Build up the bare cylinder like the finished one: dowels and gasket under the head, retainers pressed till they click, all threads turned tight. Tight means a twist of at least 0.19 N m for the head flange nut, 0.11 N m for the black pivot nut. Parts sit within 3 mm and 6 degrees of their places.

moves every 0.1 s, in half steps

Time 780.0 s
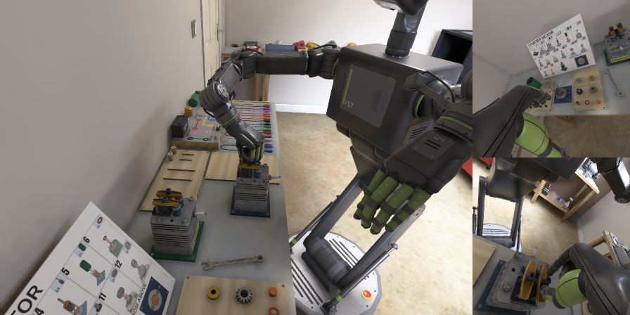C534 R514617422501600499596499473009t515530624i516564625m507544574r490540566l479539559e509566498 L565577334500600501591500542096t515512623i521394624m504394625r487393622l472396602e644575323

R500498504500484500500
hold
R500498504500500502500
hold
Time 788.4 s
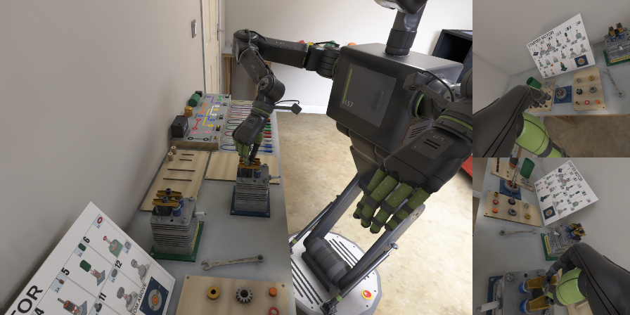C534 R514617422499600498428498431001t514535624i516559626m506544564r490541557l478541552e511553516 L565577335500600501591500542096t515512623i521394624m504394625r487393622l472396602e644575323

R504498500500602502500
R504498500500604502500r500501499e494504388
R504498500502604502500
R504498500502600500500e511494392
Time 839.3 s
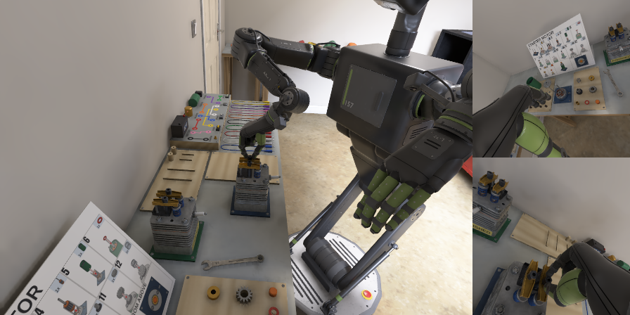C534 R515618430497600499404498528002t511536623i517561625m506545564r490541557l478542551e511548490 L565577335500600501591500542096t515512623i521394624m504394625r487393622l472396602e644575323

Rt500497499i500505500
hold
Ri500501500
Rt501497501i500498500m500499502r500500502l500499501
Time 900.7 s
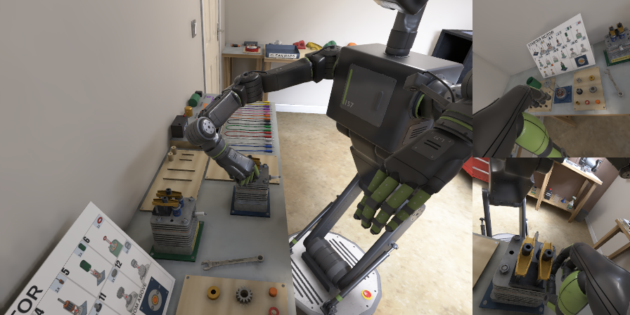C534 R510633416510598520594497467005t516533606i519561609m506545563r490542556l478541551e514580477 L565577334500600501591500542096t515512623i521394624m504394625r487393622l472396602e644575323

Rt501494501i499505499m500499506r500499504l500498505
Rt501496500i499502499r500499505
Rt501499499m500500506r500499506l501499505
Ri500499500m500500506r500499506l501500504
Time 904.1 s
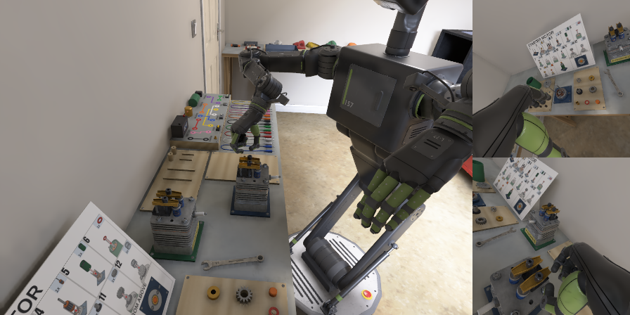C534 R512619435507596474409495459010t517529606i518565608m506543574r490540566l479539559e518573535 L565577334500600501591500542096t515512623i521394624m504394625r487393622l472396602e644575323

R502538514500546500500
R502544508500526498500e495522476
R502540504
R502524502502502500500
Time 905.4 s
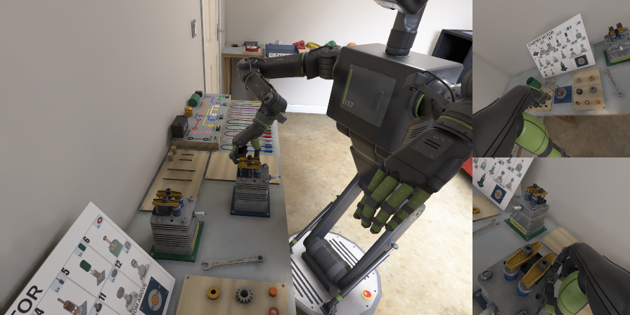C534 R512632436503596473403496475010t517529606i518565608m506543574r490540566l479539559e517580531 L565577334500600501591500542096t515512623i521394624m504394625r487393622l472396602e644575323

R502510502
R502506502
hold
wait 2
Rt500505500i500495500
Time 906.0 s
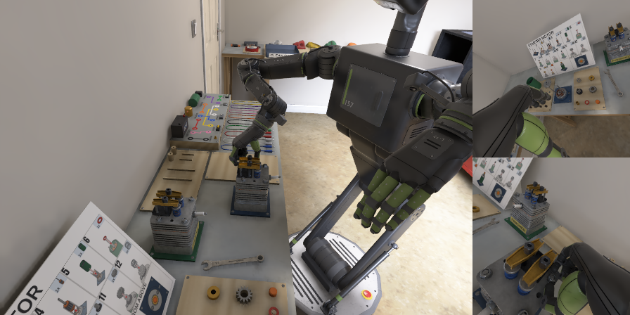C534 R512633436503596473403496475010t517529606i518565608m506543574r490540566l479539559e518581531 L565577334500600501591500542096t515512623i521394624m504394625r487393622l472396602e644575323

hold
Ri500495500
Ri500499500
R502498500t500501500
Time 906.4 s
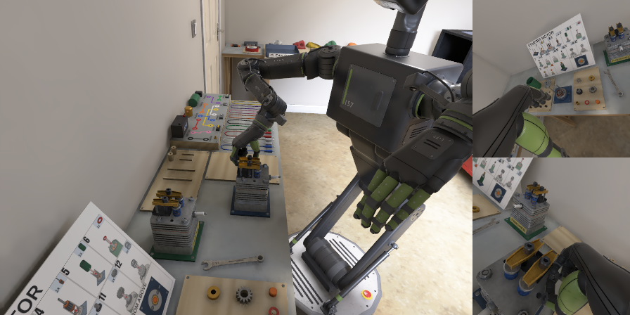C534 R512633436503596473403496475003t517534606i518561608m506543574r490540566l479539559e518581531 L565577335500600501591500542096t515512623i521394624m504394625r487393622l472396602e644575323

Rt500498500i500499499
Rt502509495i503487493m500500499r500500499l500500499
Rt503518488i505479486m500500497r500500497l501500497
Rt502515492i503483490
Rt502515491i503483489m500500497r500500497
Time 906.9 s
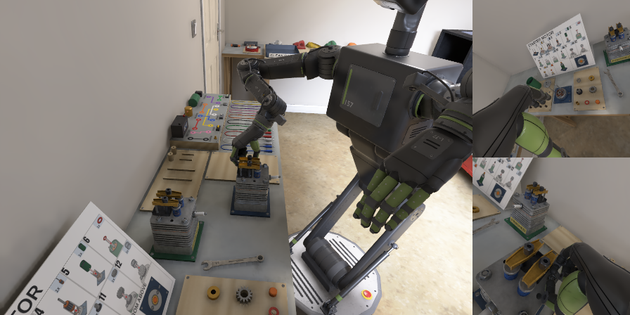C534 R512633436503596473403496475002t518535605i519559608m506543571r490540563l479539557e517581531 L565577335500600501591500542096t515512623i521394624m504394625r487393622l472396602e644575323

R504498504500508502500t503517490i504482488m500500497r500500497l501500498
R504498504500518502500t503519487i505479485m500500497l500500498
R502498506500522500500t504522485i506476482m500500497r500500497l500500498
R502498508500524500500t505524482i507474479m500500497r500500497l500500498
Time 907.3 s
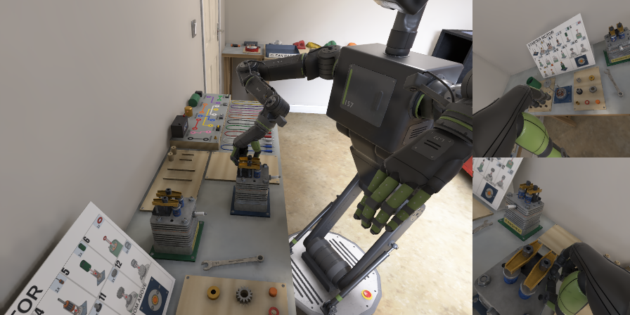C534 R512633436500596472401496485001t516535606i518560608m506543568r491540560l479539555e517583528 L565577334500600501591500542096t515512623i521394624m504394625r487393622l472396602e644575323

R502500510500524500500t506527480i507472476m500500497l500501498
R502500512500522500500m500500497r499501498l500501498
R502500512500516500500t507526480i507472475m500501498
Rm500501498r500501498l500501499
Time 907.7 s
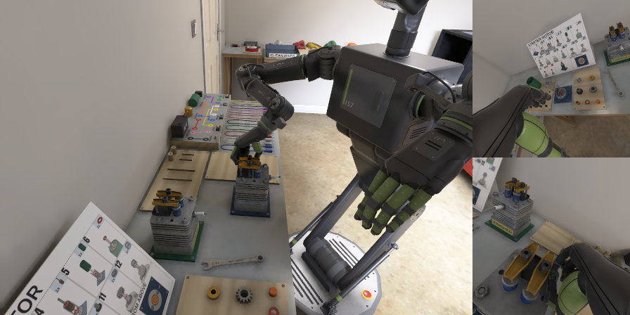C534 R512633436496596472400496498001t515536606i519560609m506544564r490541558l479540552e516586524 L565577334500600501591500542096t515512623i521394624m504394625r487393622l472396602e644575323

hold
hold
R500500512502508500500m500501499r499502499l500501499
R500500514502514500500
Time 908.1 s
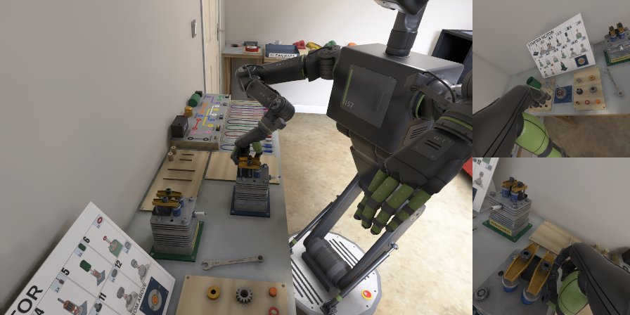C534 R512633436495596472400496501001t515537606i519561609m506545563r490542556l478541551e516586523 L565577334500600501591500542096t515512623i521394624m504394625r487393622l472396602e644575323

Re496496494
hold
R500500514
hold
Rt506520486i504476482
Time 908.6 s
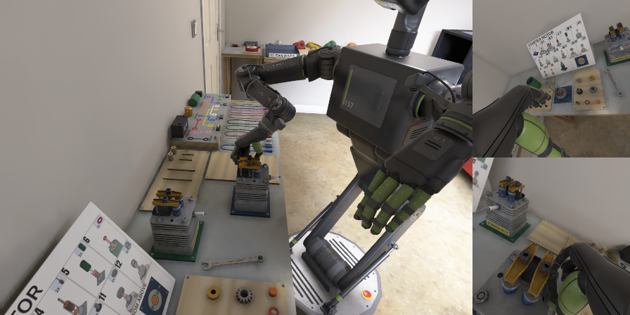C534 R512633436495596473400496504002t515536606i519560609m506545562r490543556l478542551e515585522 L565577334500600501591500542096t515512623i521394624m504394625r487393622l472396602e644575323

R500500512t502508496i501491495
R500500508t500499500i500501500
R500500506t500497500i500504500
R500500504t500494501i500506500
Rt501493502i499505499m500499505r500500503l500498504
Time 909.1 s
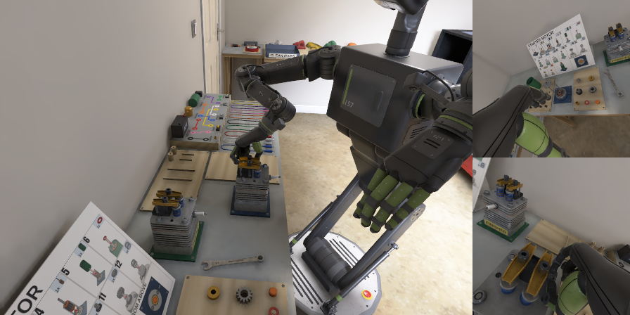C534 R512633436495596473400496505006t515534606i519564609m506545562r490543556l478542551e515586521 L565577335500600501591500542096t515512623i521394624m504394625r487393622l472396602e644575323

Rt502495501i499502499m500498507r500499504l500499503
Rt502498500i499499499m500499508r500498507l501498506
Rm500500506r500498507l501499505
Rm500500505r500500502l500500502
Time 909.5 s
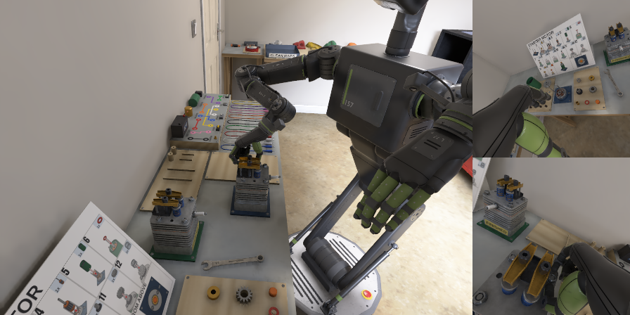C534 R512633436495596473400496505010t517529607i518565608m506544571r490541563l479539557e515586521 L565577334500600501591500542096t515512623i521394624m504394625r487393622l472396602e644575323

Rr500500502l500500502
Ri499500500r500500502
Rr500500502l501499502
Rr500500501
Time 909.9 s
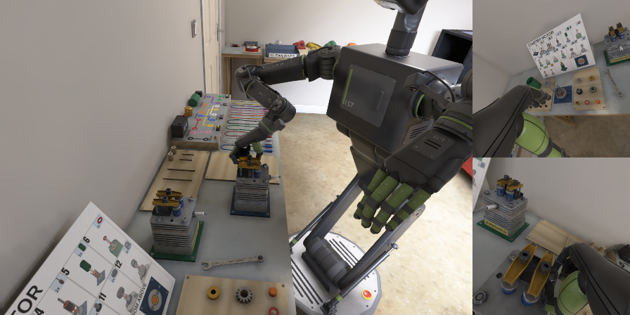C534 R512633436495596473400496505010t517529607i517565608m506543574r490541566l479539559e515586521 L565577334500600501591500542096t515512623i521394624m504394625r487393622l472396602e644575323

Rr500500501
R502496502
R502484502
R502470502
R500456504
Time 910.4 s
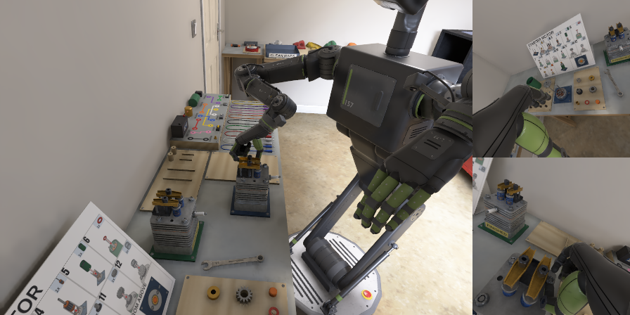C534 R512629436495596473400496505010t517529607i517565608m506543574r490540566l479539559e515585521 L565577334500600501591500542096t515512623i521394624m504394625r487393622l472396602e644575323

R502446502502498500500
R506438492510492500500
R509436482522484501500e478454453
R513452476530480501500e478452441
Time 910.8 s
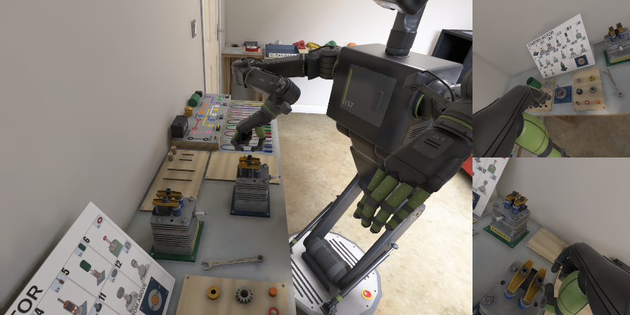C534 R513616434496599484400495496010t517529607i517565608m506543574r490540566l479539559e512577515 L565577335500600501591500542096t515512623i521394624m504394625r487393622l472396602e644575323

R515476474532478501500e484454436
R511498482524484501500e490466452
R506512494512492502500e495480478
R502510502504496500500
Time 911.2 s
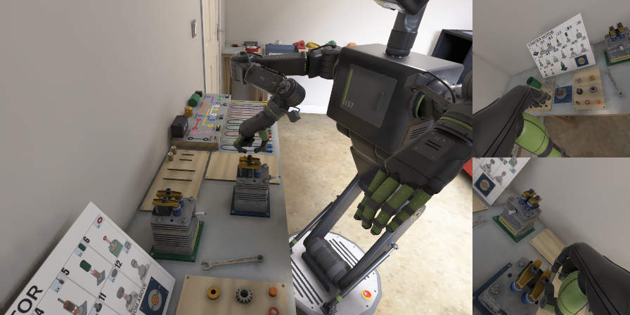C534 R515617430496600499401496485010t517529607i517565608m506543574r490540566l479539559e509570505 L565577334500600501591500542096t515512623i521394624m504394625r487393622l472396602e644575323

hold
hold
hold
hold
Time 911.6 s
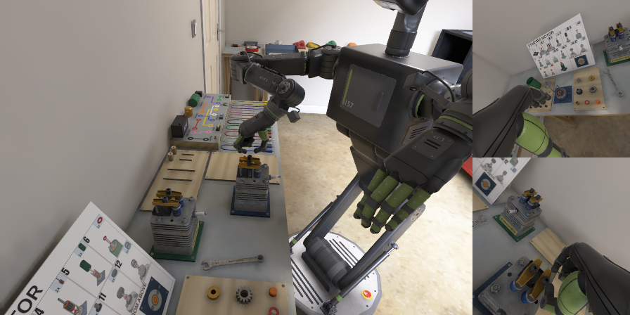C534 R515617431496600498401496485010t517529607i517565608m506543574r490540566l479539559e509570505 L565577334500600501591500542096t515512623i521394624m504394625r487393622l472396602e644575323

hold
R502506502
R502514502
R502516500
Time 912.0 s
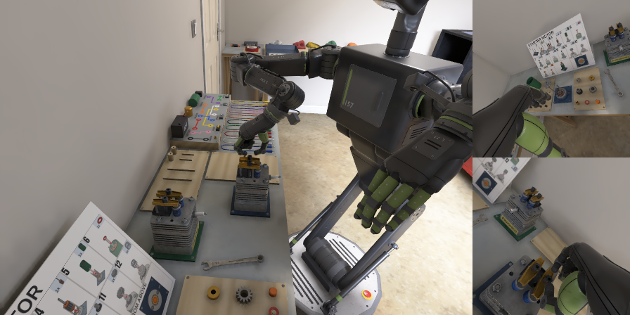C534 R515619430496600498401496485010t517529607i517565608m506543574r490540566l479539559e509571505 L565577334500600501591500542096t515512623i521394624m504394625r487393622l472396602e644575323

R500512502
R500512502
R500512504
hold
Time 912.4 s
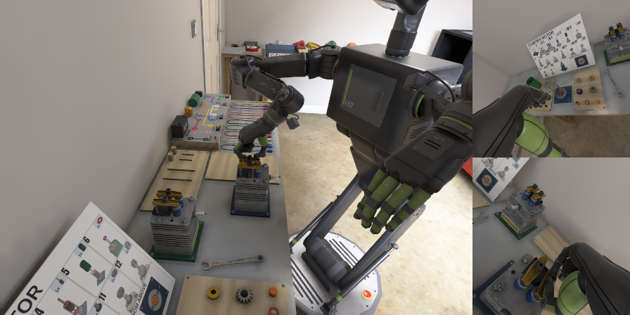C534 R515622430496600498401496485010t517529607i517565608m506543574r490540566l479539559e510573505 L565577334500600501591500542096t515512623i521394624m504394625r487393622l472396602e644575323

hold
R502498502
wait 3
Rt501505500i501495500
R500498500
Rt500504500i501495500
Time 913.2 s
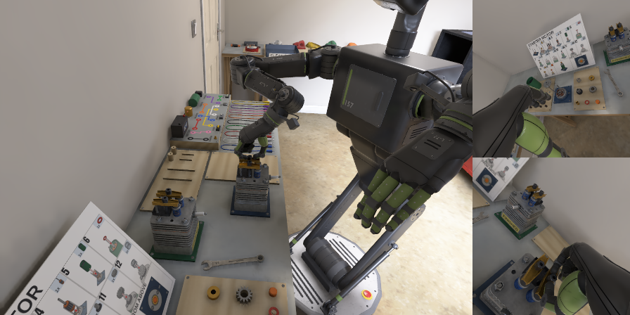C534 R515622430496600498401496485005t518532607i518562608m506543574r490540566l479539559e510573505 L565577334500600501591500542096t515512623i521394624m504394625r487393622l472396602e644575323

Rt500502500i500499500
hold
Rt500502498i501494497r500500499
R502498502t502514491i504482489m500500498r500500497l500501498
Rt503524482i506474480m500500497l501500497
